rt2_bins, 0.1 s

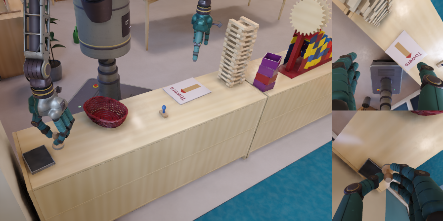R 138 -894 149, 0 0 -100, 100 9 0, 27, tips 0 -27 232, 37 20 234, 0 28 235, -37 20 234. L 652 -23 245, 0 0 -100, 0 -100 0, 202, tips 0 120 232, 37 -117 234, 0 -117 234, -37 -117 234. Camera 800 -1675 1079, -15 75 -64, 97 24 5

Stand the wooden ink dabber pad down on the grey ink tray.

0 116 117 125 128 128 123 240 128 128 128 128 128 128 128 128 128 128 128 128 128 128 128 128 128 128 0 128 128 128 128 128 128 128 128 128 128 128 128
